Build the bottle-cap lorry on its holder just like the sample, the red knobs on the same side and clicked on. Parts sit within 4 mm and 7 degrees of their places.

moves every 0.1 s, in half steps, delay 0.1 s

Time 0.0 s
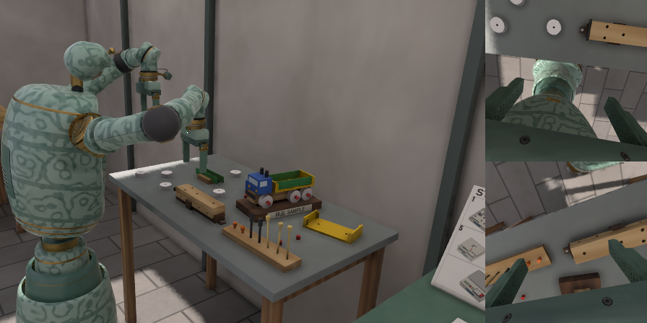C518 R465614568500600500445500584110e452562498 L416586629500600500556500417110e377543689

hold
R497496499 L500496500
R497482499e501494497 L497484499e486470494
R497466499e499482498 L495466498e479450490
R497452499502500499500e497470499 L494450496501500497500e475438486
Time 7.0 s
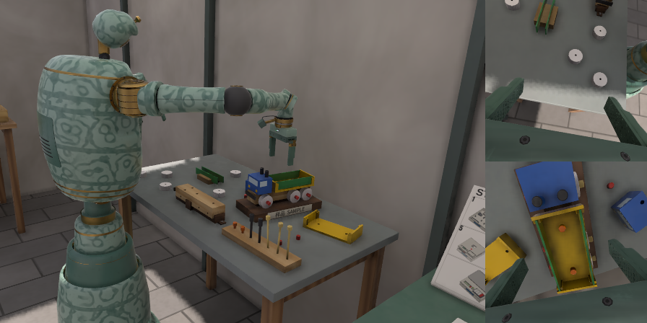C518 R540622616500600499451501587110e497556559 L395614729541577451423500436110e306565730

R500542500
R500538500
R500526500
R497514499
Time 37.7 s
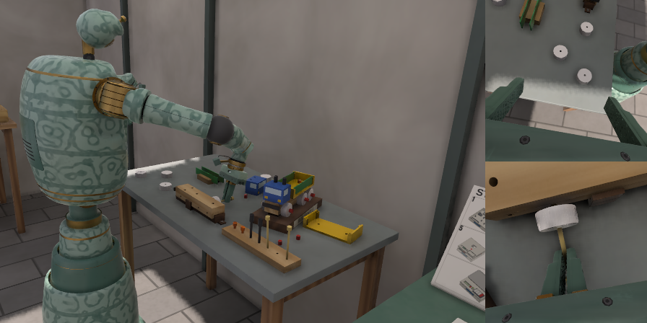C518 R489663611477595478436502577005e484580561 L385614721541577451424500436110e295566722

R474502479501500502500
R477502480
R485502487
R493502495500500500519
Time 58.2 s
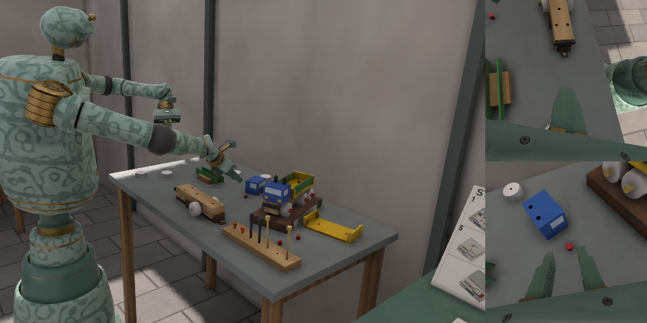C518 R501648630559571539556499417030e441585546 L423618673520579441405500468000e342571720

L464486536497506499500
L482494518
hold
hold
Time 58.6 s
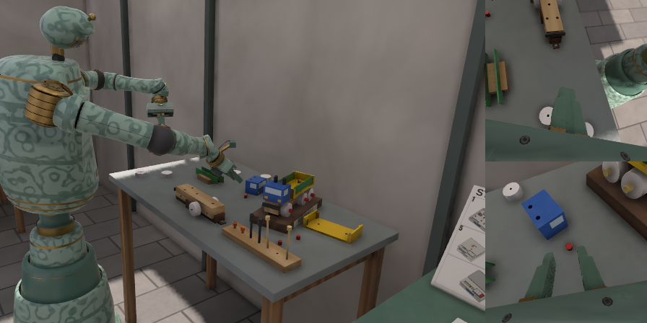C518 R501648630559571539556499417030e441586546 L415614682518577439404500472000e334566720

hold
B501501499
B506504498
L500500500 B512507497
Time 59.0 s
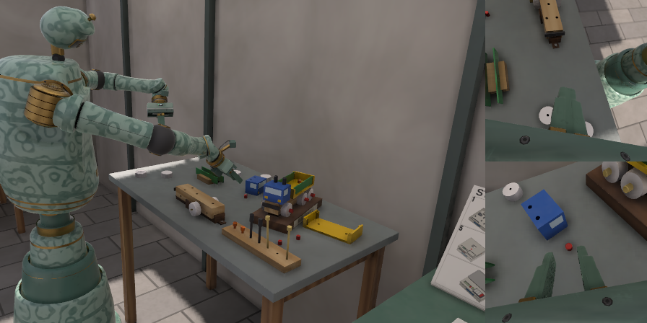C518 R501648630559571539556499417030e441586546 L415614682518577438404500472000e334566720

B517510496
R503504501 B520512496
B519512496
B515509496
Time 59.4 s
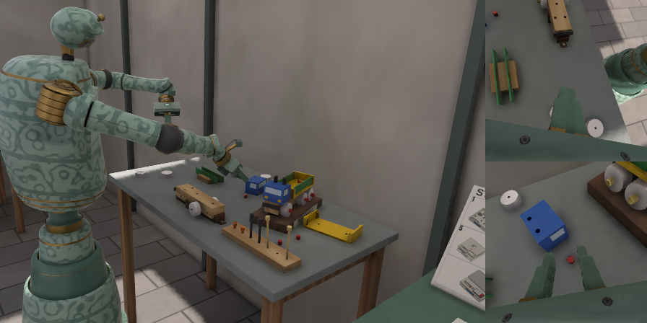C518 R508648635559571538555499417030e446586551 L423614687517577438404500473000e341566726

B510505498
hold
hold
hold
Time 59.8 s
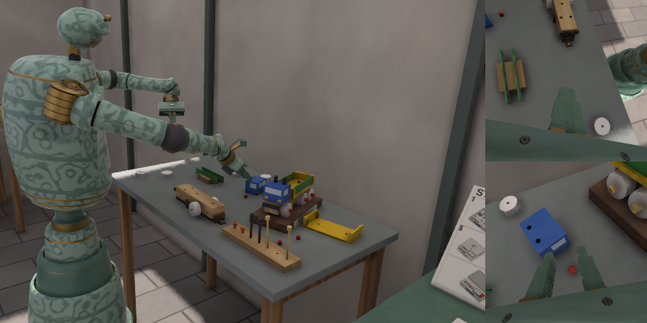C518 R511648636560571538555499416030e449586554 L426614689517577438404500474000e345566729

hold
hold
hold
hold
R498512501
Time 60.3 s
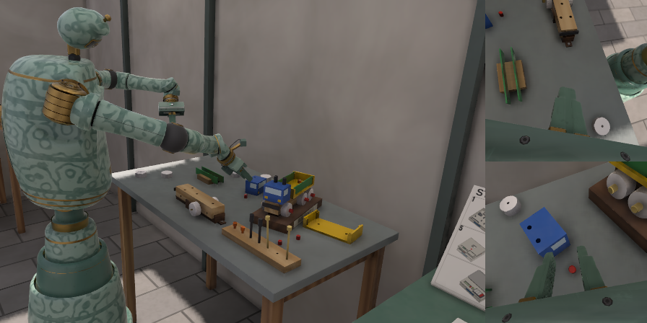C518 R511648636560571538555499416030e449586554 L426614690517577438404500474000e345566729

R498522501
R498526501
R501522502
R500514500
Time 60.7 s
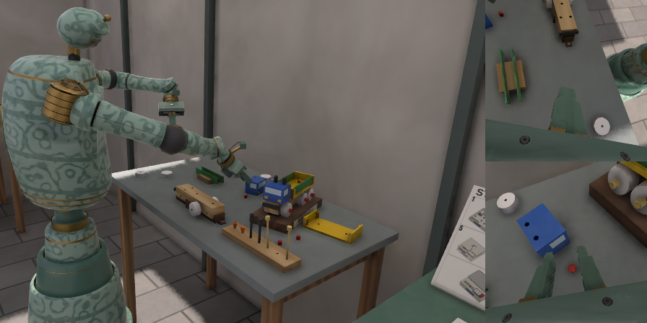C518 R510651637560571538555499416030e448587555 L426614690517577438404500474000e345566729

R498506501
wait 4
R500500500
R502500499
hold
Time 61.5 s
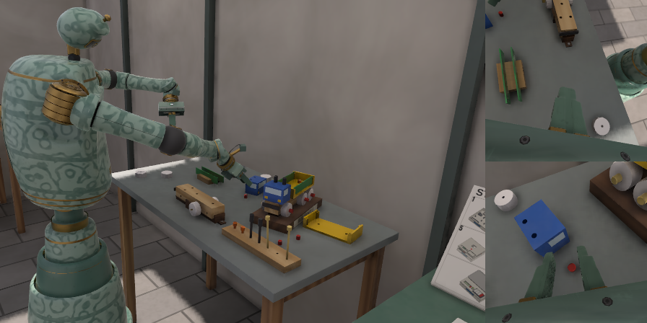C518 R511653637560571538555499416030e448588556 L426614689517577438404500474000e345566729

R500500500
hold
hold
R500516500
R498532501
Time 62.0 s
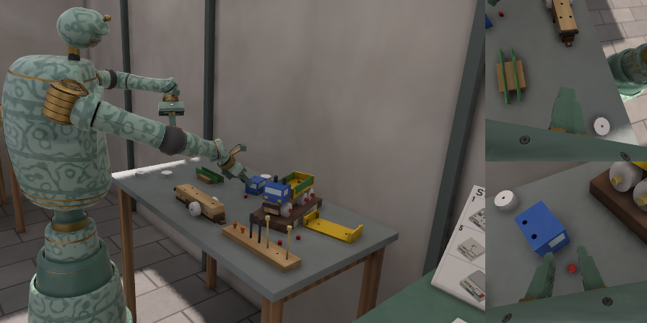C518 R511653637560571538555499416030e448588556 L426614689517577438404500474000e345566729

R497542499
R497544499
R499538498
R497532499
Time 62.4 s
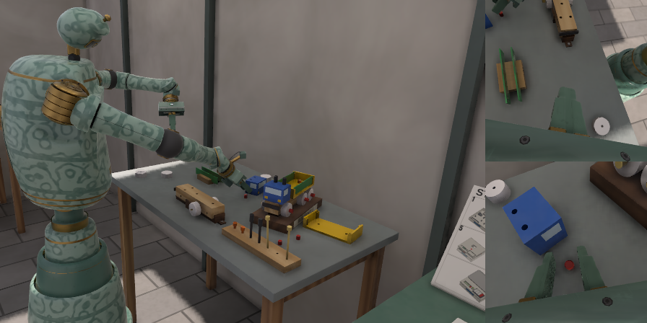C518 R511661637559571538555499416030e445592559 L426614689517577438404500474000e345566729

R498526501
R500522500
R498514501
R499506498
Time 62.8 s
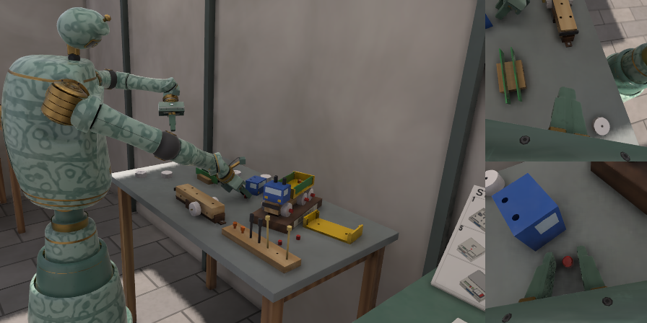C518 R511666637559571538555498417030e442595562 L426614690517577438404500474000e345566729

hold
hold
R500500500500500500470
hold
hold
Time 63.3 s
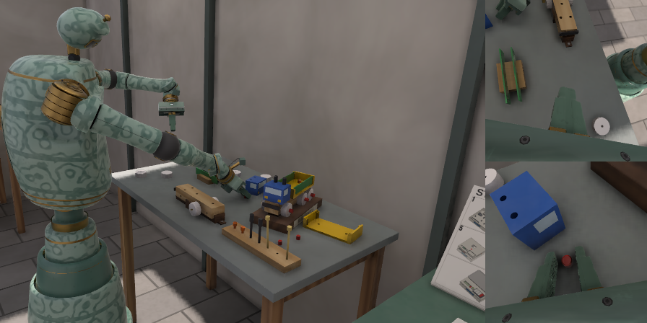C518 R510667637559571538555498417013e442595563 L426614689517577438404500474000e345566729

hold
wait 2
R499482498
R499466498
R501458497
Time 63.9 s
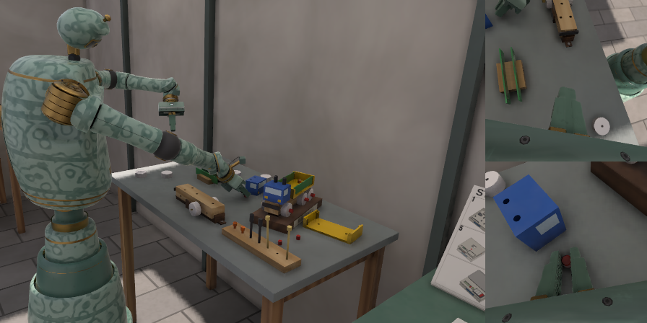C518 R511664637560571538555498416013e443595562 L426614690517577438404500474000e345566729

R500464500
R500478500
hold
R500500500
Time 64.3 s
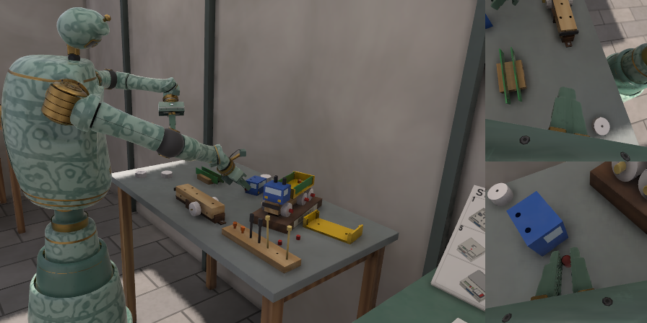C518 R511658637560571538555498416013e446591558 L426614690517577438404500474000e345566729

hold
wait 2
B497498500
B487492501
B476486501
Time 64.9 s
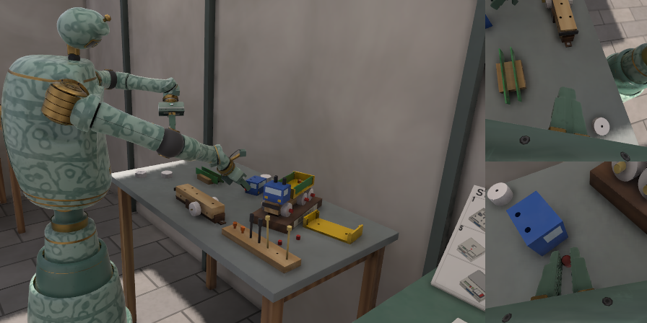C518 R510658636559571538555498416013e446591558 L425614689517577438404500474000e345566729

B472484501
B478487501
hold
hold
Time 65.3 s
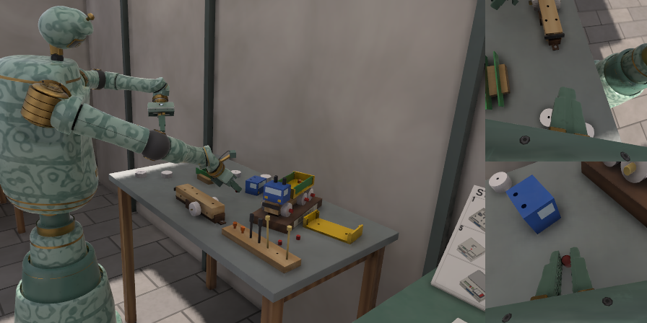C518 R501657628560570538555499417013e438591550 L416613680517577439404500473000e336566721

hold
hold
hold
hold
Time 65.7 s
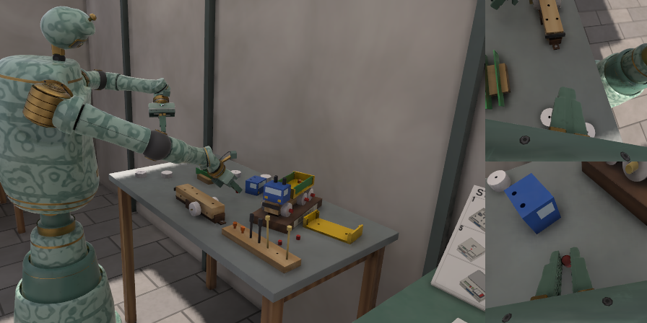C518 R502658629559571538555498417013e437591550 L417614681517577438404500473000e336566721

hold
hold
hold
hold
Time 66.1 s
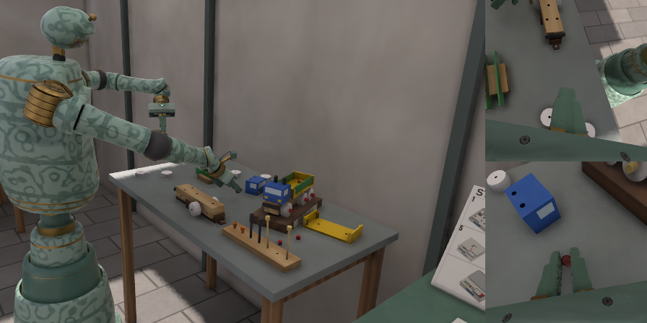C518 R502658629559571538555498417013e437591550 L417614681517577438404500473000e336566721

R500490500
R500480500
R499476498
R497480499
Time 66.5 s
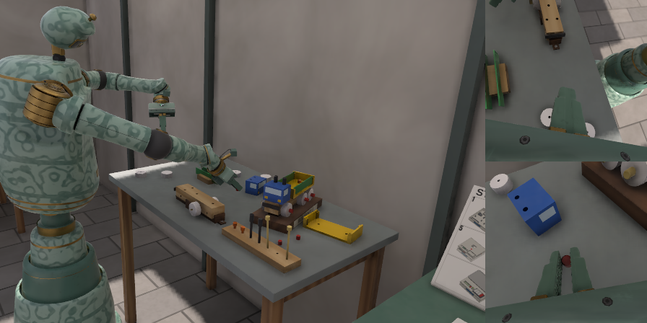C518 R502655629559571538555498417013e438590549 L417614681517577438404500473000e336566721

R500488500
hold
hold
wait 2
B498492500
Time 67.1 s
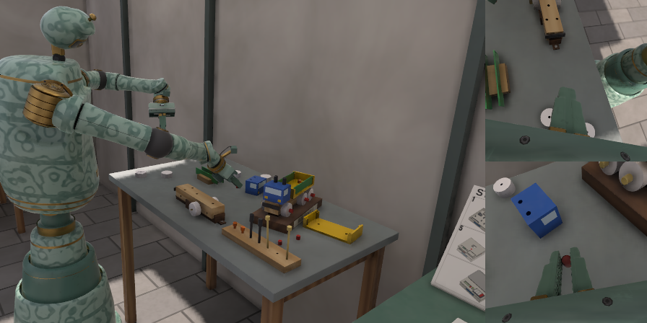C518 R502653629559571538555499417013e439589548 L417614681517577438404500473000e336566721

B494479500
B491467500
B490462499
B491465499
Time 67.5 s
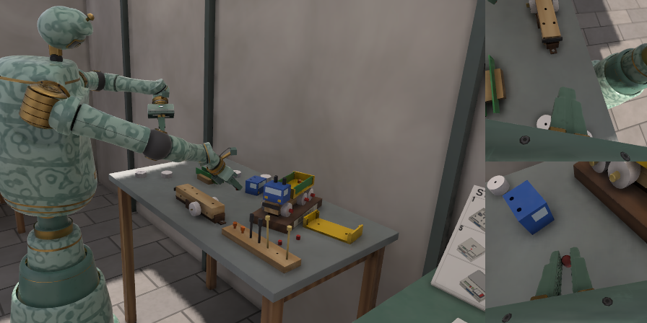C518 R502653621559571538555498417013e439589540 L417614674517577438404500473000e336566713

B493474500
hold
hold
hold
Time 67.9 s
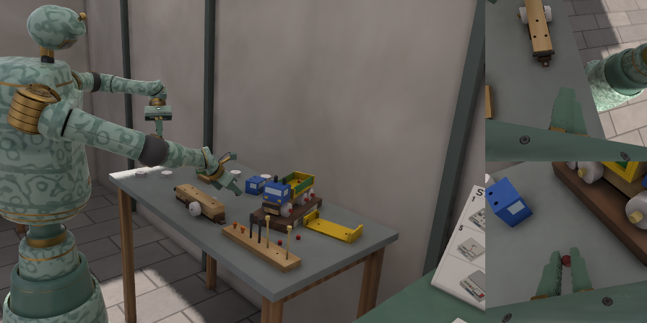C518 R502653609559571538555499417013e439589528 L417614661517577438404500473000e336566702

hold
hold
hold
hold
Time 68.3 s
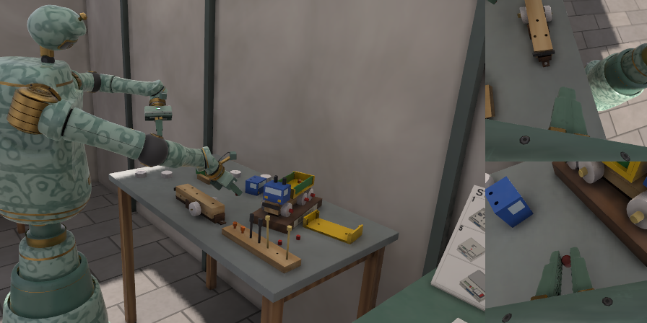C518 R502653609559571538555499417013e439589529 L417614662517577438404500473000e336566702

R498502501
hold
hold
hold
R493496495497510504500
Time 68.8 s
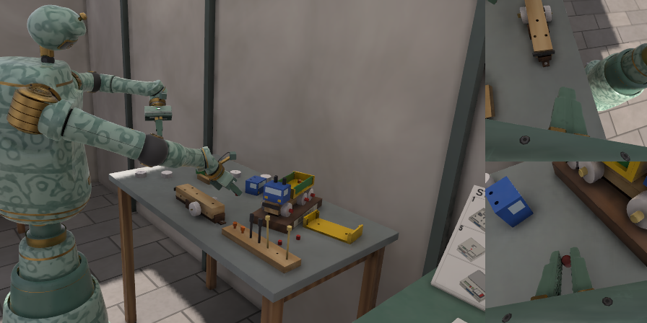C518 R502653610559571538555499417013e439589529 L417614662517577438404500473000e336566702

R485490487495520509500
R474486479493534517500
R469486473491546522500
R464486473491554527500
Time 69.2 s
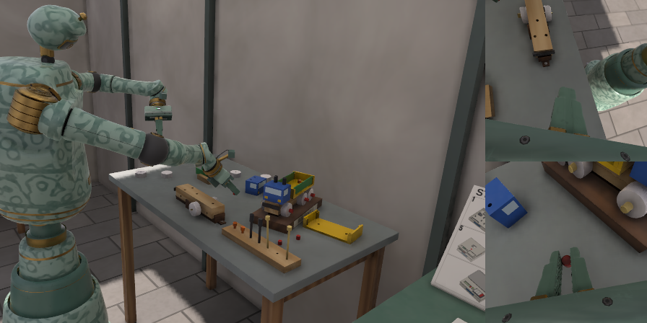C518 R499651607560575528543499410013e439588529 L417614662517577438404500473000e336566702

R462488472492558529500 L501502497
R460490473495558531500 L514508488500498500500
R459492476498558532500 L531514476503496501500
R462496476500560531500 L552524461505492502500
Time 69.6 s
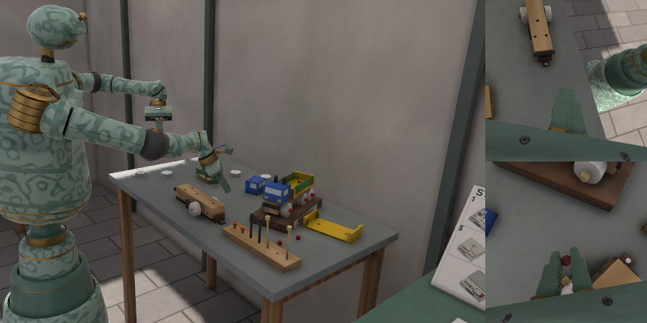C518 R492648602550587503505500400013e438586535 L418614661517577438404500473000e337567702

R462496476504560531500 L568532449507488501500
R459496480508560530500 L581538438508486503500
R460498482510558529500 L587540433510484502500
R461500484514558529500 L590542429511484504500
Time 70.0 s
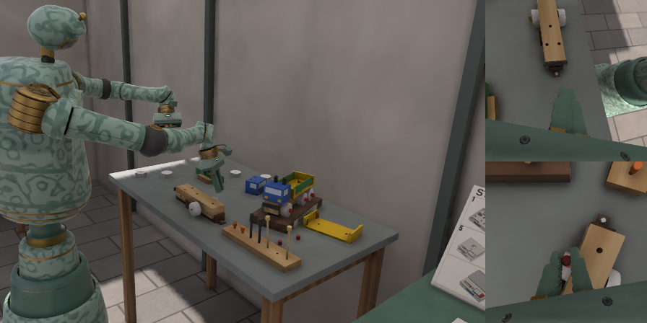C518 R484647597528595489463500407013e436585539 L431621652520580443406499466000e351575700

R462498485518558527500e512500474 L591540431511482504500
R462498485520560523500e515504459 L591542431511482504500
R464498486522560523500e516510450 L589542432510482502500
R465502488526558521500 L589542432511482504500
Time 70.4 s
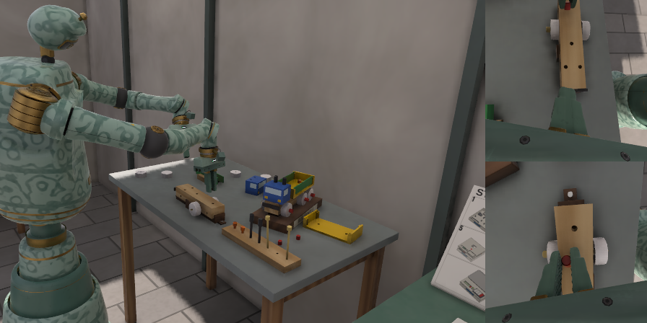C518 R477646594508600494429501430013e438585534 L450629638523584451410498456000e371582692

R466500490527558518500 L589542432511482504500
R467502492528558515500 L589542432511482504500
R469502491528558511500 L587540433511482504500
R471502490530558507500 L580538436508484503500
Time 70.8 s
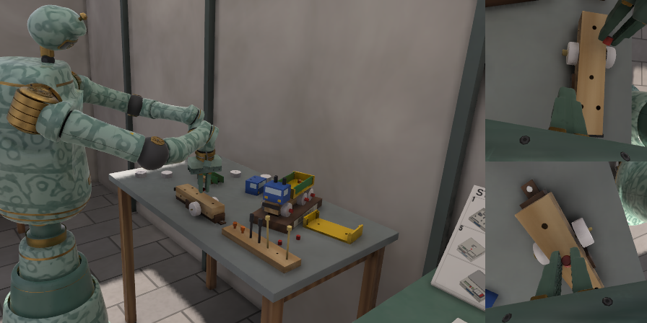C518 R470646592497599512406501465013e440590521 L469638624525588460416499445000e390586677

R473502491531558505500 L573532444507486501500
R473504491532558502500 L553526458505490502500
R473504491530558498500 L536516473
R474504488530558494500 L517508489502496499500
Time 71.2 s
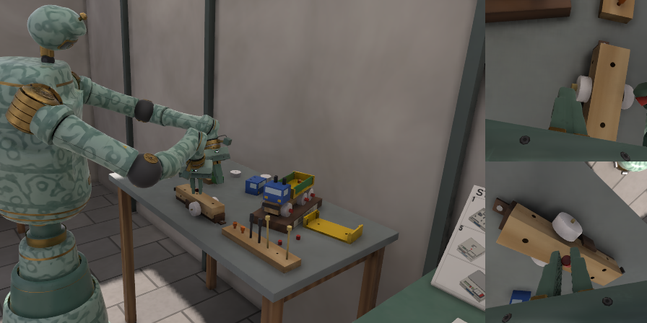C518 R464647590504594534400502507013e438597504 L484645613525591466422499438000e404587658

R476506487529558490500 L505502497
R477508485528558489500
R477510485526556485500
R476512483523554484500
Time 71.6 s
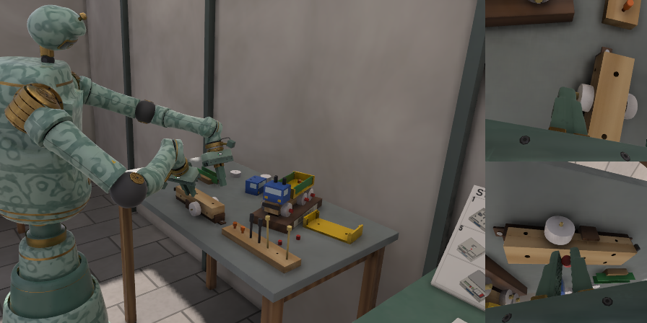C518 R459647587527585546412502548013e431606492 L486646611526591468423500437000e405587655

R478514482521550483500
R481512485515538486500
R488510488508524489500
R495506494504512494500
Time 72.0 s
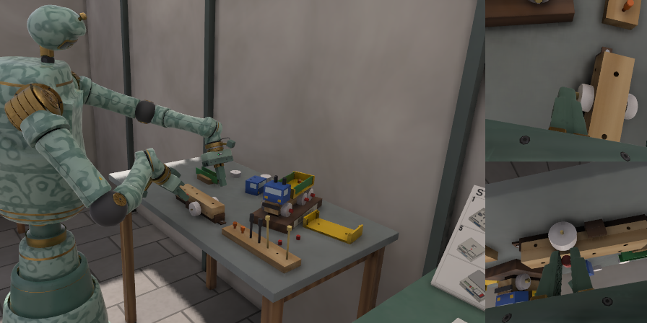C518 R454649584551573545433501574013e419617488 L486646611526591468423500437000e405587655

L500502500
hold
hold
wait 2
R500520500 L499516498
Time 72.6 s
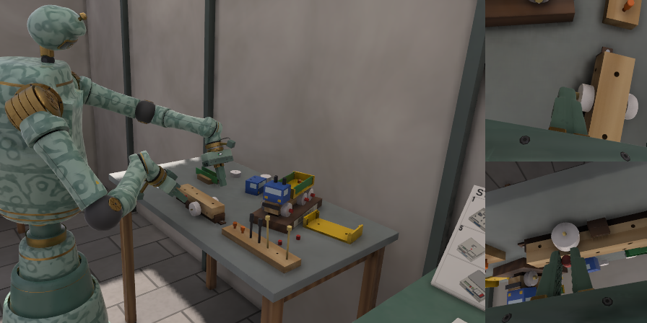C518 R454650583556571544437501578013e416619488 L487646611526591468423500436000e405587655

R501540502 L499532498
R501552502 L497550499
R502554504500502500500 L497558499
R504546503 L496556497
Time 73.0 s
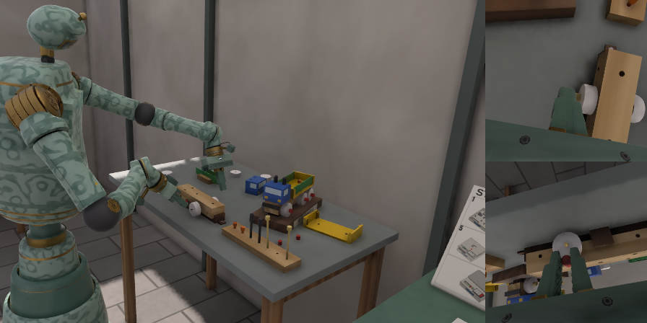C518 R454656584555571543437501578013e415620488 L486652611526591468423500437000e405590653

R504534503 L496546495
R503518501 L494536496
L493528495
hold
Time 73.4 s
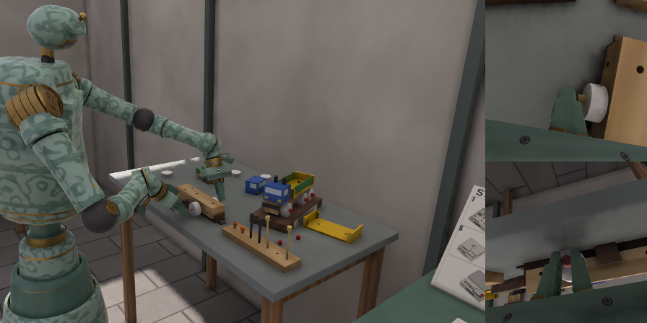C518 R455664584556571543438501578013e413622490 L486661611526591467423500437000e404595649

hold
R500502500
L500502500
hold
hold
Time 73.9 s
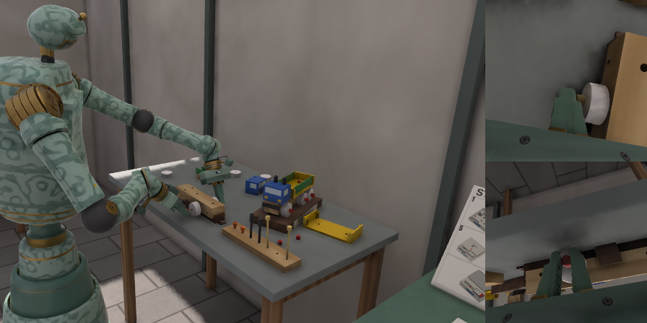C518 R455664584556571543438501578013e413622490 L485663610526591468423500437000e404595648

hold
R504500503501500497500 L497500499
R507500505 L496500497
R508500507 L496502497
R509500509
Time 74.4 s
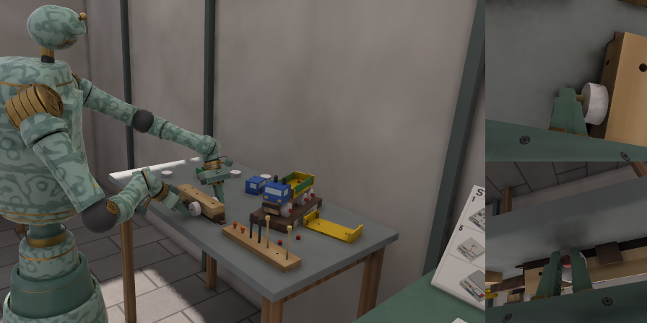C518 R456664585557570543438502578013e413622490 L485663610526591468423500437000e404595649

R509500509
R508500507
R507500505502500499500
R507500505 L497500499
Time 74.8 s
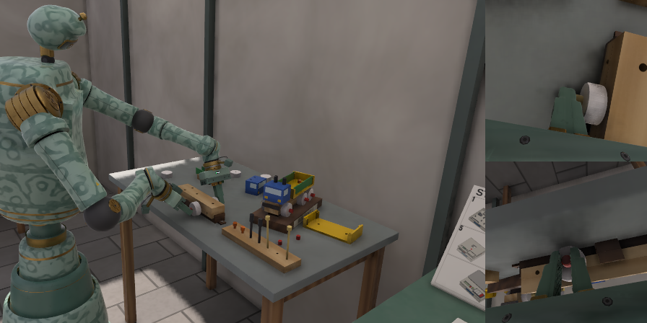C518 R458664587557570543438502578013e414622492 L485663610526591468423500436000e404596649

R508502507 L496500497e501494506
R508502507 L496502497500502500500
R508500507 L496502495
R511500508 L494502492
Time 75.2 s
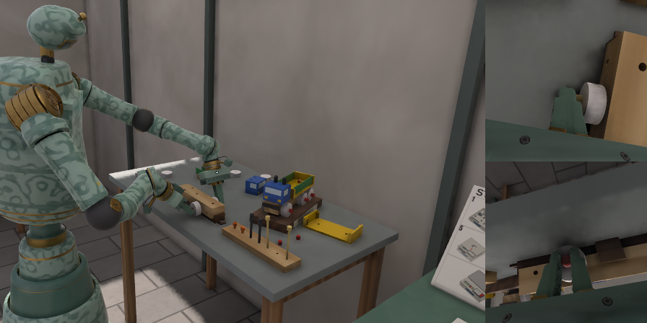C518 R459664588556570544438501578013e415622493 L485663610527591468423500437000e404595649

R513500509 L491502491
hold
R510498506
hold
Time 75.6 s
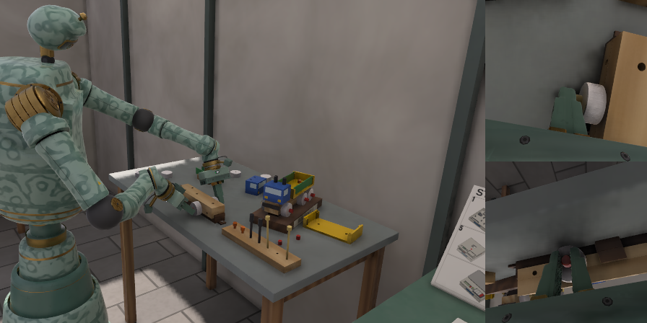C518 R460664588556570544438501578013e415622494 L485663610527591468423501437000e404595650

R509498505501500497500
hold
R506498504 L495504494
R503498501 L499504498
R499500498 L503502501
R496500495 L506502504
R492502493 L506500504
